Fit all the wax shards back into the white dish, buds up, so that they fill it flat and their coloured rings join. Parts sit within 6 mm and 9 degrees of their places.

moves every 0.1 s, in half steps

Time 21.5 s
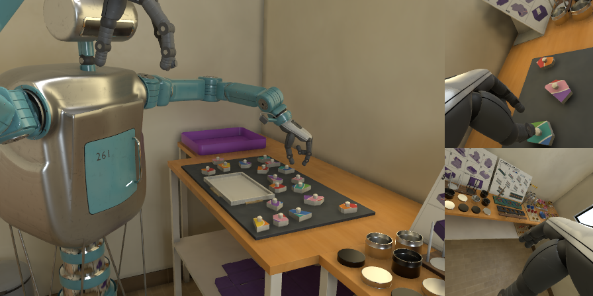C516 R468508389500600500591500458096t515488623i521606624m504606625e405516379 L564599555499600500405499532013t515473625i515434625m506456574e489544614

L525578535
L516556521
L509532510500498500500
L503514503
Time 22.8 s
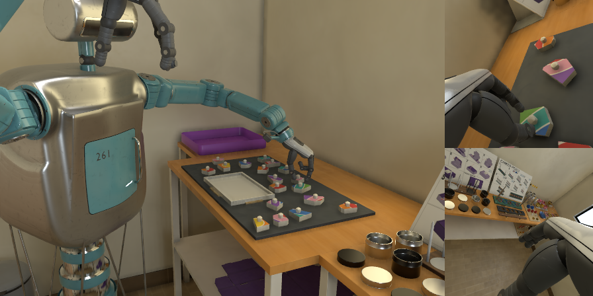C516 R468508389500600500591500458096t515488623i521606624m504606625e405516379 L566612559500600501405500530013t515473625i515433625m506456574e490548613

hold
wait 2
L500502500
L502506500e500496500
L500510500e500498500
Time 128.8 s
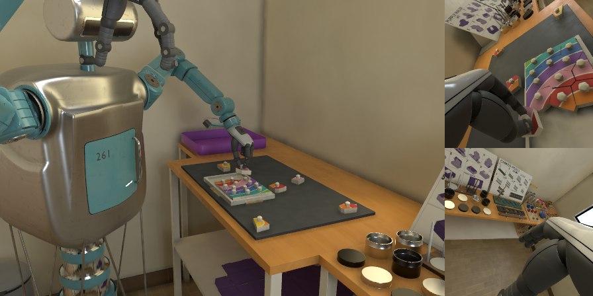C516 R468508389500600500591500458096t515488623i521606624m504606625e405516379 L519608580500600500425500566002t516466624i516442625m506455563e452519630

L500518500
hold
hold
hold
L500500500500498498500
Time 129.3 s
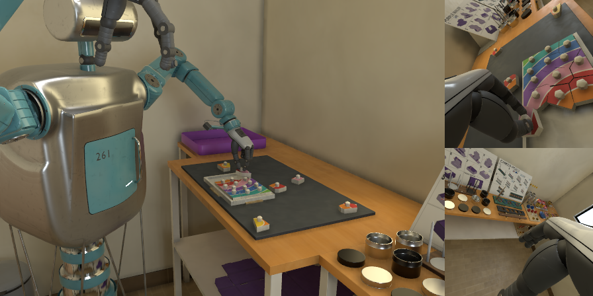C516 R468508389500600500591500458096t515488623i521606624m504606625e405516379 L518610580500600500426500567002t516466624i516442625m506455563e453520630

L500504500499498496500
L500506500499498494500
L500508498
L500510500
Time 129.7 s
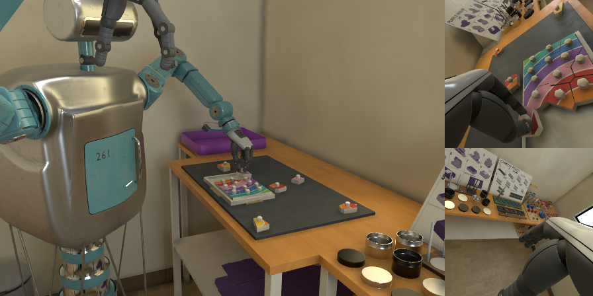C516 R468508389500600500591500458096t515488623i521606624m504606625e405516379 L519611580503600499425503566002t516466624i516442625m506455563e453520629

L500512500
L500512500
L502510500
L504508499
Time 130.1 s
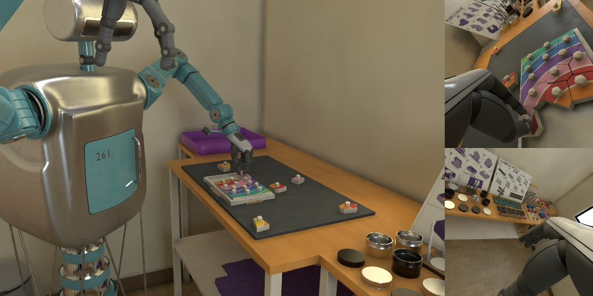C516 R468508389500600500591500458096t515488623i521606624m504606625e405516379 L519613580503600499425503566002t516466624i516442625m506455563e455521630

L504510499
L504508499
L502504500
hold
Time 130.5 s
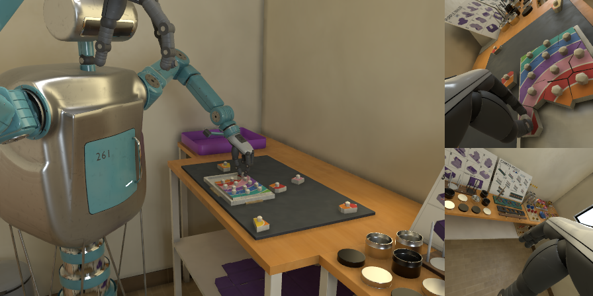C516 R468508389500600500591500458096t515488623i521606624m504606625e405516379 L519615580503600499425503566002t516466624i516442625m506455563e456522630

hold
Lt501496499i501504499
L500500500500498500500t500499500i500501500
Lt500501500i500499500
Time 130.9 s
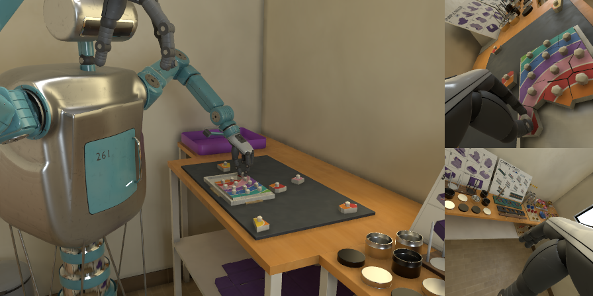C516 R468508389500600500591500458096t515488623i521606624m504606625e405516379 L519615579503600499424503565003t516466624i516442625m506455563e455523630

Lt500502500i500498500
L500498500t500502500i500498500
L500496500t500503500i499497500
L500492500t500507500i499492500m500501503
